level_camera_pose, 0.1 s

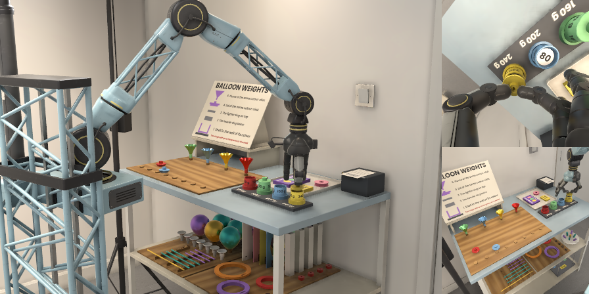R 258 498 1803, 0 100 0, 5 0 100, 9, tips 0 -19 158, 30 96 175, 0 13 160, -30 94 176. Camera 584, 0 20 98, 100 1 0
R564625701500600500505500600009t500500500i500500500m500500500r500500500

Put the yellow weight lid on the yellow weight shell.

R565627701500600500505500600000t500508496m500488494
